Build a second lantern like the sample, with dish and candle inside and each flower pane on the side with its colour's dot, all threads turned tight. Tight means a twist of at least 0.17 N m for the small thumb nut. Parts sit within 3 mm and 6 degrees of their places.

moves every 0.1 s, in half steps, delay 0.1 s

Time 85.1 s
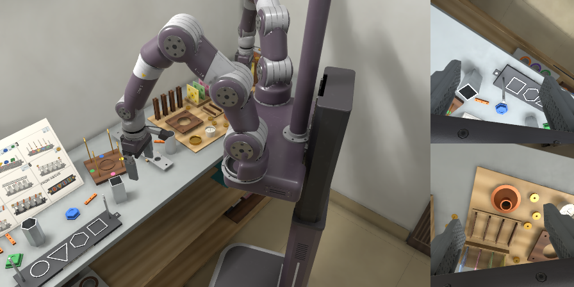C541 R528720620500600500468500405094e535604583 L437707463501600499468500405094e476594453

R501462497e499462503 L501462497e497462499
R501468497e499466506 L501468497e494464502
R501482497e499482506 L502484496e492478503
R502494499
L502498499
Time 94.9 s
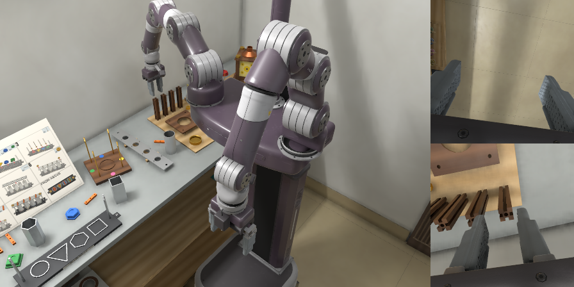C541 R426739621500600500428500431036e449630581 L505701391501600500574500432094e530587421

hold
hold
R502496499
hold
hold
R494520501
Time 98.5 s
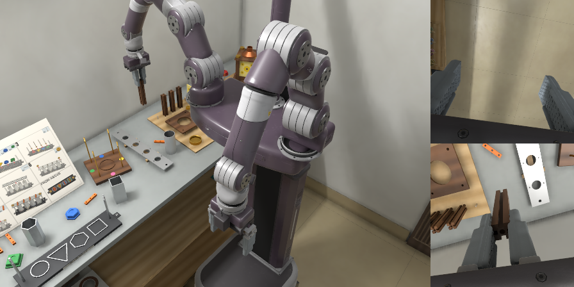C541 R415709585500600501423501437019e447598554 L505701391501600500574500432094e530586421

R474498383498506501500
R475496385498506501500
R476498386498506501500
R476498387497506499500
R476498386496506500500
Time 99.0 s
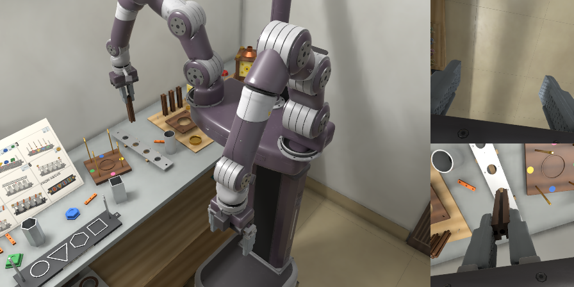C541 R407709554500600501419501442019e442594537 L505701390501600500574500432094e530586421

R478500390496506502500
R478498399498504501500
R484498419498504501500
R488498441
R494498465
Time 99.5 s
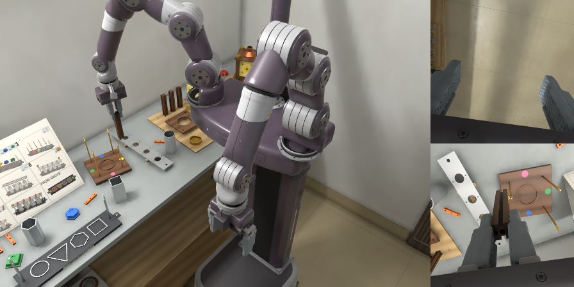C541 R401709529500600501416501445019e439593524 L505701390501600501574500432094e530586421

hold
hold
hold
R502498499
R496500506
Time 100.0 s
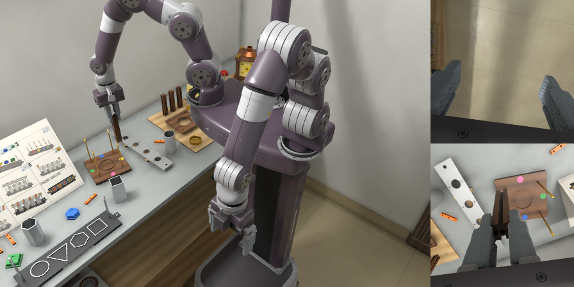C541 R401709528500600500417500445019e439593523 L505701390501600501574500432094e530586421

R487506522
R480512532500502500500
R480516532499502498500
R487516522
R496516511
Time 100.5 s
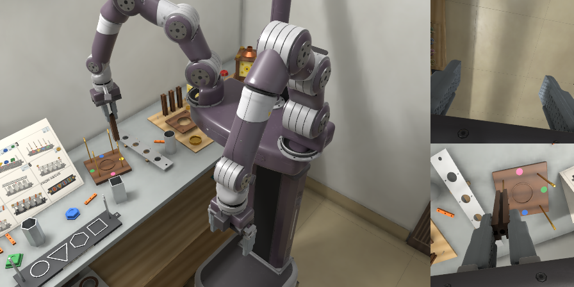C541 R396713534501600499416501446019e434598527 L505701390501600501574500432094e530586421

R501510502
hold
R504498500
hold
hold
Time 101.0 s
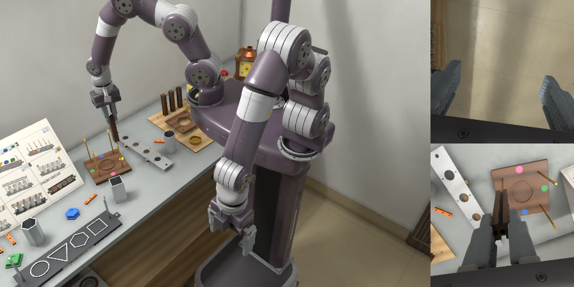C541 R396714535501600500416500446019e433599527 L505701390501600501574500432094e530586421

hold
hold
hold
R504498500
R505498502
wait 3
R502500499
hold
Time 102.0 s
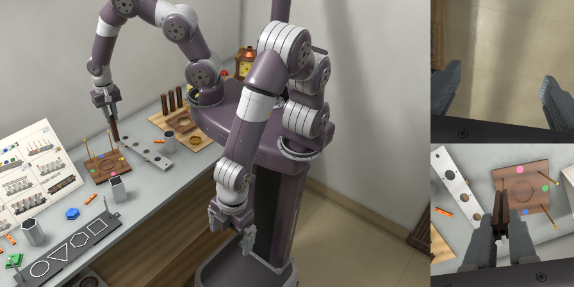C541 R396714535501600500416500446019e433599528 L505701390501600501574500432094e530586421

hold
R502498499
R502502499
R503504501
R504504500
R504504500
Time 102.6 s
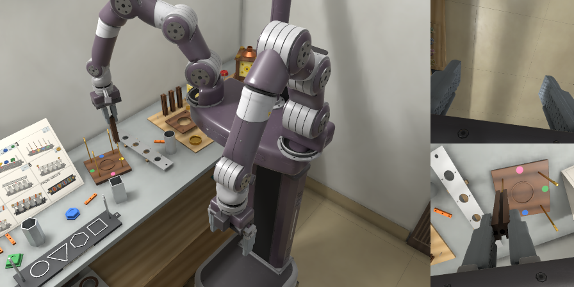C541 R396715535501600500416500446019e433600528 L505701390501600501574500432094e530586421

hold
hold
hold
R503516501
R503536501
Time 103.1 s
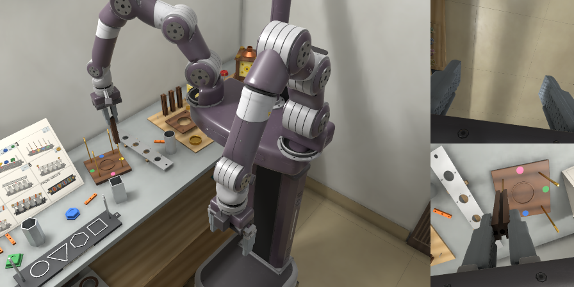C541 R396718535501600500416501446019e432601528 L505701390501600501574500432094e530586421

R500546500
R500548500
R504550500
R504550500
R503548501
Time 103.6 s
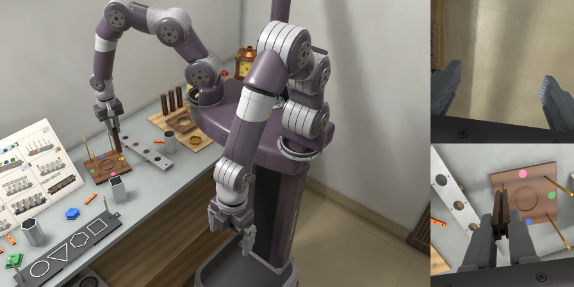C541 R396732535501600499416501446019e425612529 L505701390501600501574500432094e530586421

R503548501
R503548501
R503550501
R504542500
R504534500
